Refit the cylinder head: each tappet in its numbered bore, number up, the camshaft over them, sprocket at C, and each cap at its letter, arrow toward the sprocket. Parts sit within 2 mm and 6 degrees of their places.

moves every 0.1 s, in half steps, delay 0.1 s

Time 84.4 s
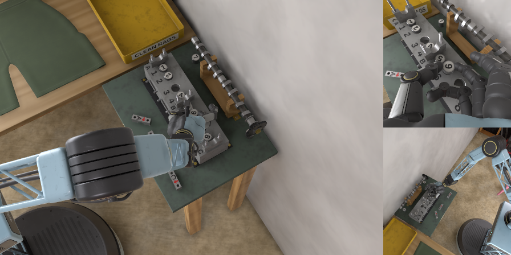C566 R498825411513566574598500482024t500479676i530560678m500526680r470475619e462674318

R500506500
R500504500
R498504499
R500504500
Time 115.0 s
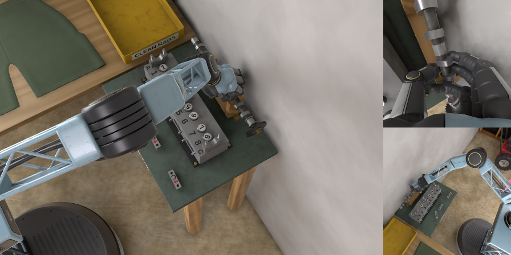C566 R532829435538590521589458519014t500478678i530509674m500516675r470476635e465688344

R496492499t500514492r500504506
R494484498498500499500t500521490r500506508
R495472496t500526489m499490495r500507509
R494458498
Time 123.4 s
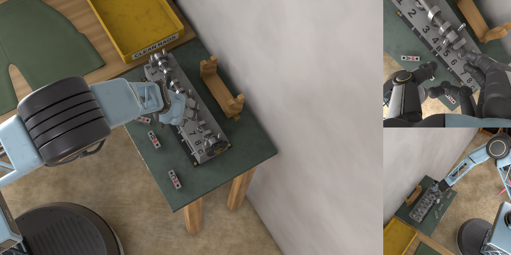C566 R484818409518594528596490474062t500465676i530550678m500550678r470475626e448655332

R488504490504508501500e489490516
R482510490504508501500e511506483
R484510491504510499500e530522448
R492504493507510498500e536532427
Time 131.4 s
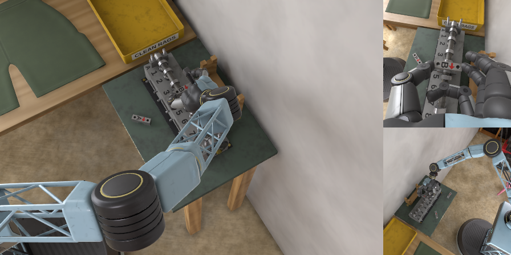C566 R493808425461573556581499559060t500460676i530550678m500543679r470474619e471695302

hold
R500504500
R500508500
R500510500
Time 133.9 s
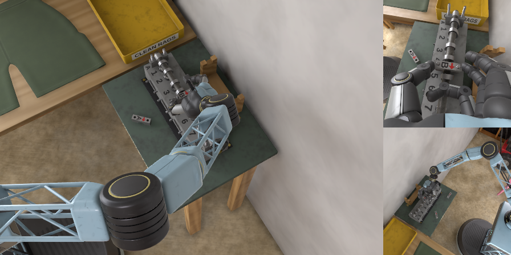C566 R493818425461573556581498558060t500460676i530550678m500543679r470474619e473701303

Rt500474499m500515500
Rt500488499m500507499
Rt500502500m500498499
Rt500509500m500495499
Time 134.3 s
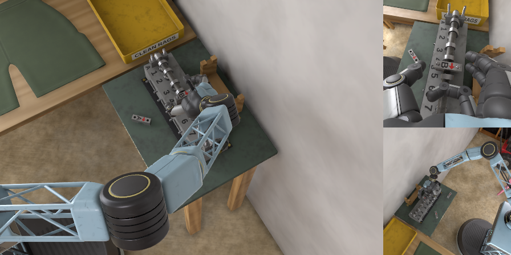C566 R493818425461573556581498558096t500437675i530550678m500556679r470474619e473701304

Rt500509501m500495500
hold
hold
hold
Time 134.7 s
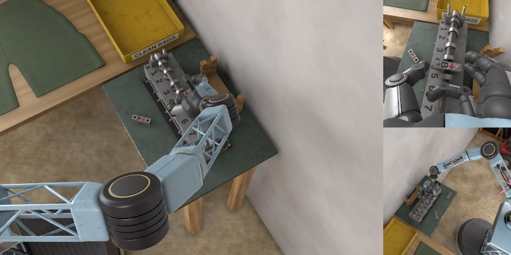C566 R493818425461573556581499558081t500446676i530550678m500551678r470474619e473701304

Rt500501500
hold
R498496499
R496472499502502501500
R490448497502506501500
R473446492502518501500
R451460490502528501500
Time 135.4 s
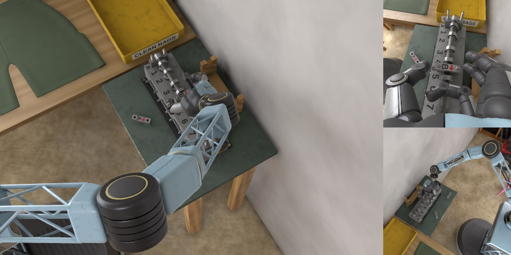C566 R492813425462572558582498557080t500447676i530550678m500550678r470474619e471697302

R441480487504534501500
R441496487504538501500
R441508487504538501500
R439510488504536501500
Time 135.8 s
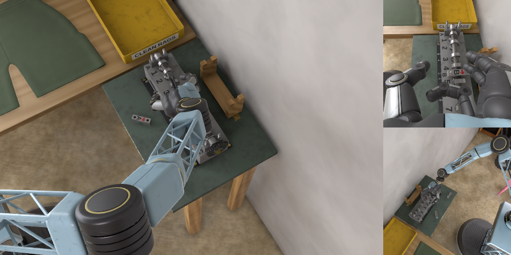C566 R480808423479571567595498532080t500447676i530550678m500550678r470474619e465684291

R439510486504536501500
R439512486504536501500
R441512489504536501500
R440512490504536501500
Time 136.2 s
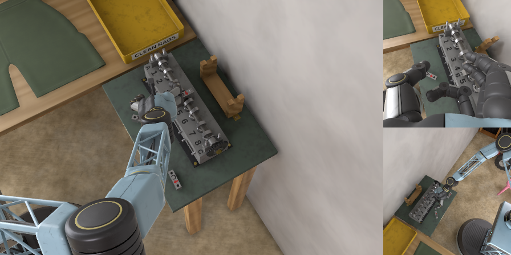C566 R469810420495569572600498510080t500447676i530550678m500550678r470474619e464683286

R440516490504538499500
R441528489504536499500
R449554489502530499500e530580503
R462578493502524499500e536608511
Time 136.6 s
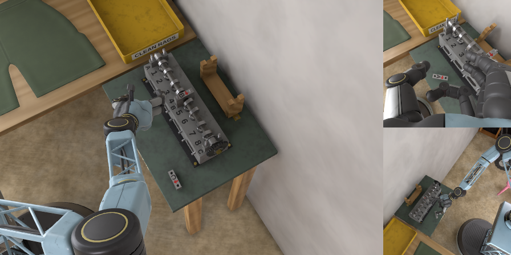C566 R456815417516567572598498480080t500447676i530550678m500550678r470474619e467695283

R480592498
R492592500500504500500
R498574499
R500552500
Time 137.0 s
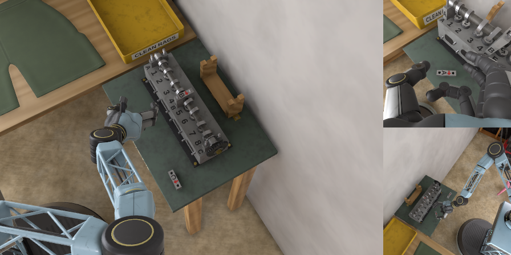C566 R452834417522567571596498472080t500447676i530550678m500550678r470474619e473716284

R500528500
hold
hold
hold
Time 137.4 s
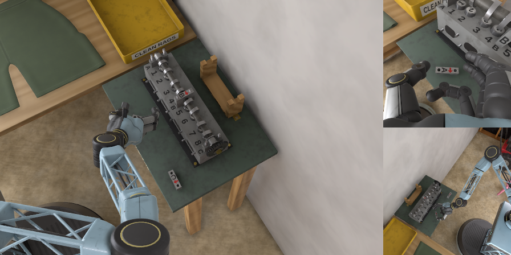C566 R452839417522567571596498472080t500447676i530550678m500550678r470474619e473720285

hold
R500518500
R501538498
R501546498
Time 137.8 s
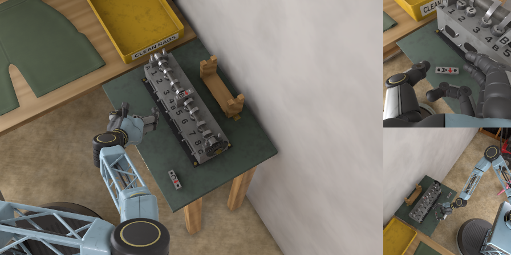C566 R452841417522567571596498472080t500447676i530550678m500550678r470474619e473723285

R501540498
R499524498
hold
hold
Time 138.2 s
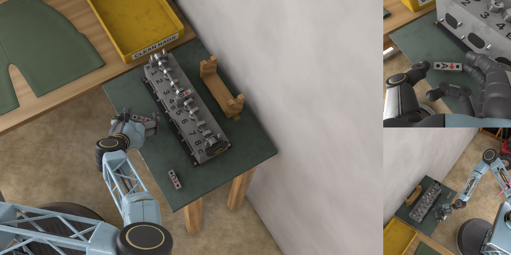C566 R452848416522567571596498472080t500447676i530550678m500550678r470474619e474729284

hold
Rt500512500m500488500
hold
hold
Rm500495500
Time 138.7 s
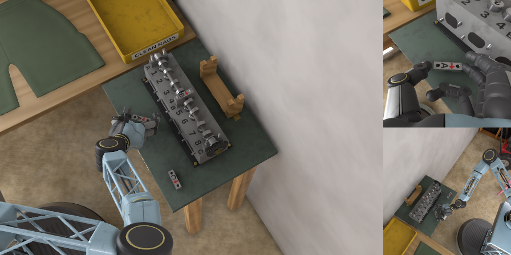C566 R452848416522567571596498472066t500454676i530550678m500543679r470474619e474729285

Rt500507499m500494499
Rt500509499m500491498
Rt500512498m500488497
Rt500513498m500486497
Rt500514497m500484497
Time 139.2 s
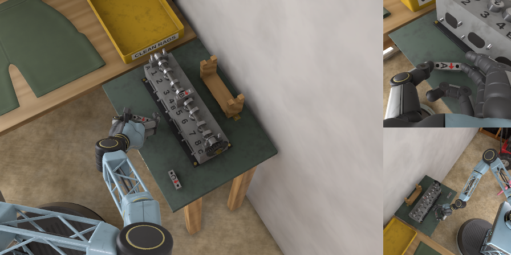C566 R452848416522567571596498472060t500459676i530550678m500542678r470474619e474729285

Rt500514497
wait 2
R501472502
R503444509500496500500
R512426529500486500500
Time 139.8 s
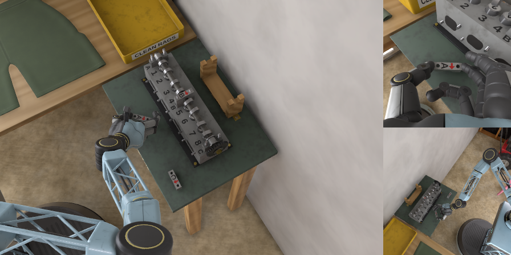C566 R453842417521567571596498473060t500460676i530550678m500543678r470474619e474723285

R521424550500476500500
R527428569500468500500
R529434578500464500500
R530438580500462500500
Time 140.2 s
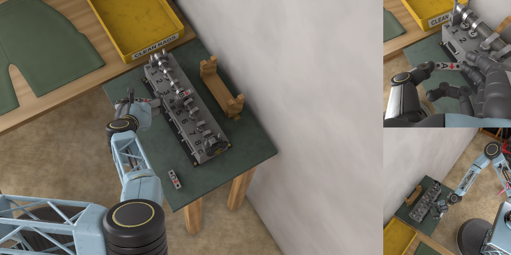C566 R456829428509567574599498490060t500460676i530550678m500543678r470474619e473708292

R533438579500464500500
R533438579500464500500
R532438581500462500500
R532440581500462500500
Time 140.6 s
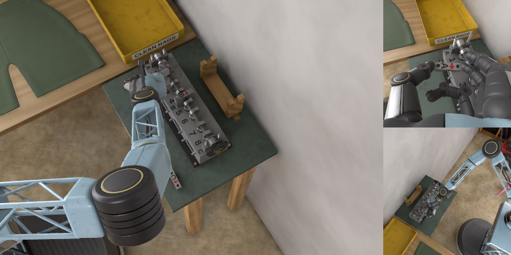C566 R463816445489567574599498517060t500460676i530550678m500543678r470474619e471695305

R531442578500464500500
R528450575500466500500
R526464566502470501500
R518498543502480501500
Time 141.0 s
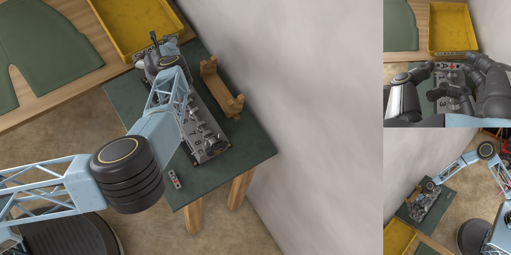C566 R468805461470567568591498542060t500460676i530550678m500543678r470474619e470692319

R509524519
R501524504
R498510499
hold
